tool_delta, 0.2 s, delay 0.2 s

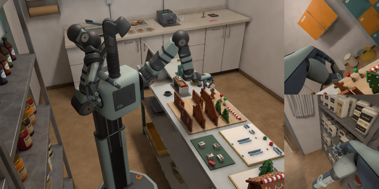R -134 424 693, 61 74 -28, -57 16 -81, 81, tips 13 -10 103, 18 89 104, 3 90 105, -11 90 102. L 405 837 1435, 49 86 13, -75 49 -44, 17, tips 13 -19 104, 12 -60 105, 6 -37 53, -8 -36 47. Base. Camera 1048, -3 53 85, 100 6 0

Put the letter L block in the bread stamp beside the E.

R500501501500500500500 L405471522502485508485t501482496i503518495m500500500r500500500 B500500500
